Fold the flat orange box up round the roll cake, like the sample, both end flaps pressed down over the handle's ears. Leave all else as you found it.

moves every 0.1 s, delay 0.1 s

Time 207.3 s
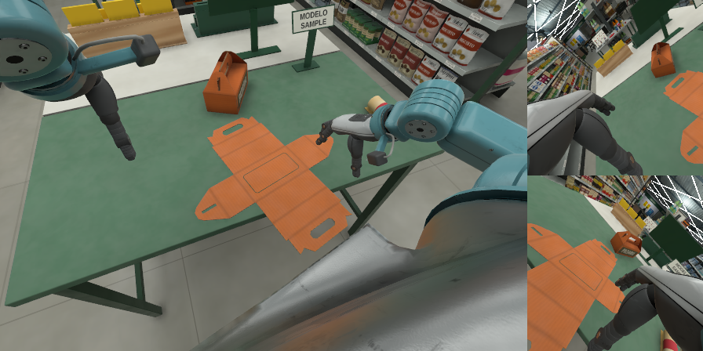C555 R548604338500600500445500584096t515488623i521606624m504606625e621567278 L449561317500600500555500416096t515512623i521394624m504394625e403522253 E467555

hold
B499496497
B496486489
B492472479
B488459470
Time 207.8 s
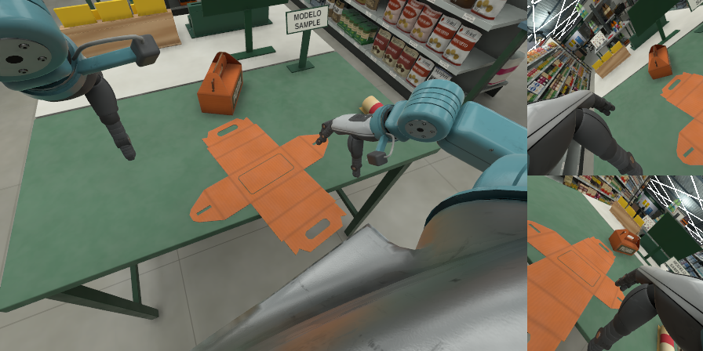C555 R548604338500600500445500584096t515488623i521606624m504606625e620567279 L449562318501600500555500416096t515512623i521394624m504394625e402522252 E467555

B485450464
B483446460
B482445458
B483447460
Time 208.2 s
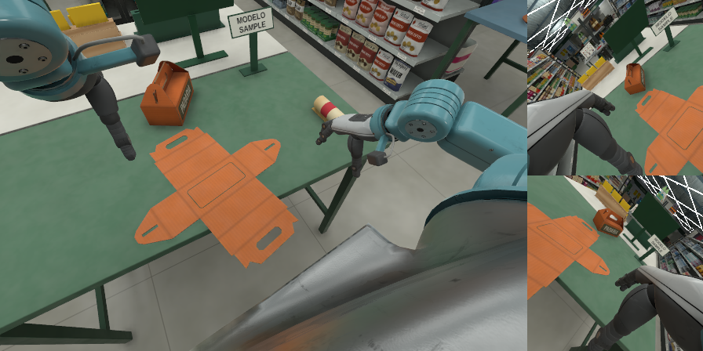C555 R548604338500600500445500584096t515488623i521606624m504606625e617567279 L449562317500600500555500416096t515512623i521394624m504394625e400522250 E467555

B485452465
B488462472
B492474480
B496488490
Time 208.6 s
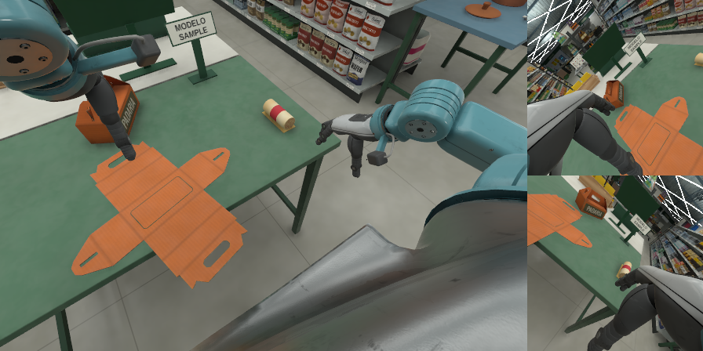C555 R547604338500600500445500584096t515488623i521606624m504606625e618567278 L448561317500600500555500416096t515512623i521394624m504394625e401522252 E467555

hold
hold
hold
hold
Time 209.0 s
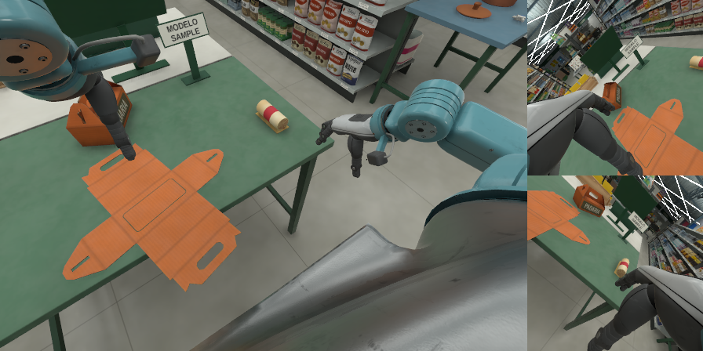C555 R548604338500600500445500584096t515488623i521606624m504606625e622567278 L449562318500600500555500416096t515512623i521394624m504394625e404522254 E467555

hold
hold
hold
E512499
